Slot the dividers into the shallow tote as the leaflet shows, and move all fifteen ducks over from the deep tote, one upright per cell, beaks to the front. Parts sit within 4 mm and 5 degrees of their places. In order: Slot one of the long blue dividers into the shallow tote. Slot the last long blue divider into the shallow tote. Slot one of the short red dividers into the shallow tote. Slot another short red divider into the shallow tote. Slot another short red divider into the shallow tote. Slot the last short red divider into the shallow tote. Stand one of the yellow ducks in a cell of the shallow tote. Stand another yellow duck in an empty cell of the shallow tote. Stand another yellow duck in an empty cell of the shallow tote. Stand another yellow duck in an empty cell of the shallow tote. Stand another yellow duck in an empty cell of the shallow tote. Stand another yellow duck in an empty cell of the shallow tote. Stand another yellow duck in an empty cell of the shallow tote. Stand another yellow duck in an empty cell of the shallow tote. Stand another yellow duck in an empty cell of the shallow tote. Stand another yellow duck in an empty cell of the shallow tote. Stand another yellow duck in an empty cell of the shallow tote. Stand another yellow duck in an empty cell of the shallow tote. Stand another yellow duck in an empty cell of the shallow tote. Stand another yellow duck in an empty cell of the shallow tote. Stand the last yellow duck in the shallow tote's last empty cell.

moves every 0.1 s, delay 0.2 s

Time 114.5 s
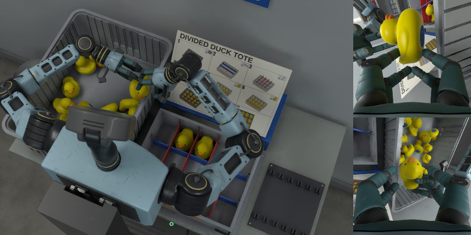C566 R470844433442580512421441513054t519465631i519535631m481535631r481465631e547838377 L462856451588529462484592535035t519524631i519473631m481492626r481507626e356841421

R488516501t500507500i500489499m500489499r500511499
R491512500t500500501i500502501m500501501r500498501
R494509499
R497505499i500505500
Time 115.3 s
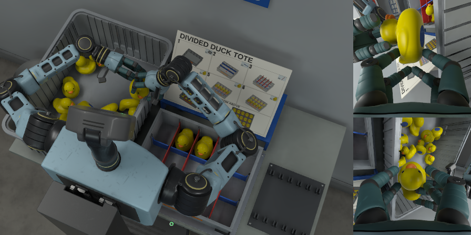C566 R465851434444582511420443516047t519469631i519532631m481531631r481468631e543840379 L462856451588529462484592535035t519524631i519473631m481492626r481507626e356841421

hold
R501499498
R502499498
Li499522493
Li499522493
Li499522493
Lt500486497i499522493
Li499522493
Rt500506500i500494500m500494500r500506500 Li499522493
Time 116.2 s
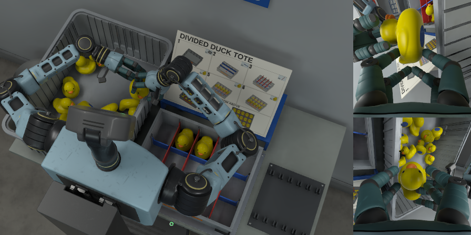C566 R465851434444582511420443516047t519469631i519532631m481531631r481468631e544840378 L462856451588529462484592535035t519524631i519473631m481492626r481507626e356841421

Rt500512500i500488500m500488500r500512500 Lt500486496i499522493
R500500499t500512500m500488500r500512500 Li499522493
Rt500506500i500489500m500495500r500511500 Li499522493
Ri500499500r500501500 Li499522493
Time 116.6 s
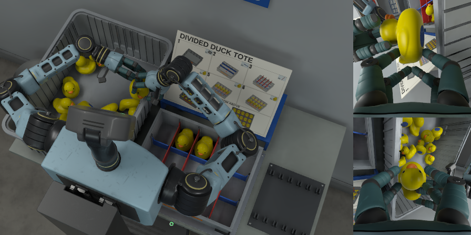C566 R465851434444582511420443516030t519478631i519524631m481523631r481476631e544840378 L462856451588529462484592535035t519525631i519473631m481492626r481507626e356841421

Rt500506498i500493498m500491497r500508497 Li498522493
Rt500511496i500485495m500483494r500515494 Li498522493
Rt500514494i500480492m500478491r500520492 Li498522493
Rt500513495m500479492 Li498522493
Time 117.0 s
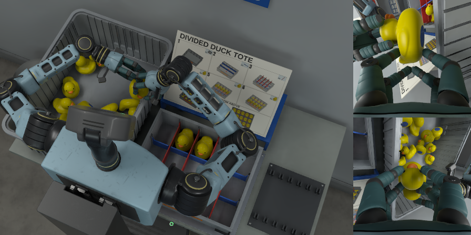C566 R465851434444582511420443516027t519479631i519522631m481522631r481479631e544840379 L462856451588529462484592535035t519525631i519474631m481492626r481507626e356841421

Ri500481493 Lt500493498i499511497r500499500
Rt499512496 L500499499t499500500i500501500m500500499r500499500
Lt500502500i500498500m500498500r500502500
Lt500504500i500496500m500496500r500504500
R504500497 L497498500t500510500i500490500m500483503r500518503
R511501494 L490495503t500511500i500489500m500479504r500522504
R522504490498501498500 L477493508496496505500t500505500i500494500m500480504r500521504
